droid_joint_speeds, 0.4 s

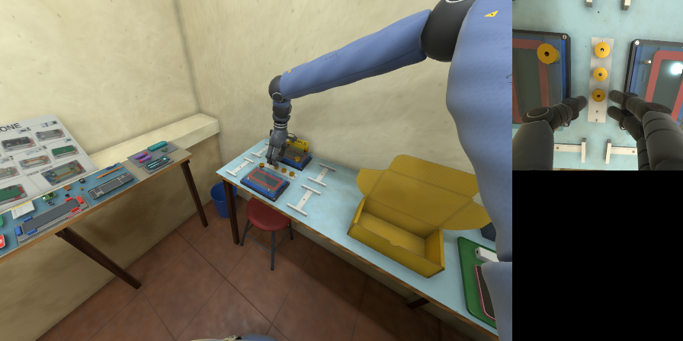R joints 117 11 -128 87 -59 28 15, 851 -13 60, -1 0 -100, -86 50 1, 35, tips 0 -29 177, 15 28 178, -15 28 178. Torso joints 556. Base. Camera 143 7 581, 76 10 -65, 12 -99 0

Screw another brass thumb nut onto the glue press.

[-0.01, 0.00, 0.00, 0.00, 0.01, -0.01, 0.00, 0.77, 0.000, 0.000, 0.000, 0.000, 0.000, 0.000, 0.000, 0.000, 0.000, -0.001, 0.000, 0.000, 0.000]
